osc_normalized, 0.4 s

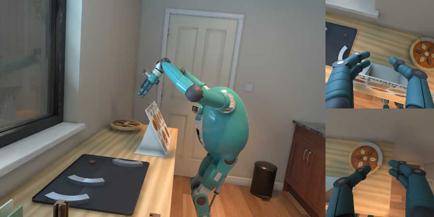R 574 -236 337, 55 -2 -84, 0 -100 2, 40, tips 0 -29 145, 12 28 146, -12 28 147. L 575 240 336, 54 4 -84, 5 -100 -1, 44, tips 0 31 145, 12 -30 146, -12 -30 147. Base. Camera 550 1640 496, -8 -98 -17, -99 7 10

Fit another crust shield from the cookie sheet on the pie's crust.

[0.000, 0.000, 0.000, 0.000, 0.000, 0.000, 0.37, 0.000, 0.000, 0.000, 0.000, 0.000, 0.000, 0.000, 0.000, 0.000, 0.000, 0.000, 0.000, 0.000, 0.000, 0.000, 0.31, 0.000, 0.000, 0.000, 0.000, 0.000, 0.000, 0.000, 0.000, 0.000, 0.000, 0.058, 0.015]
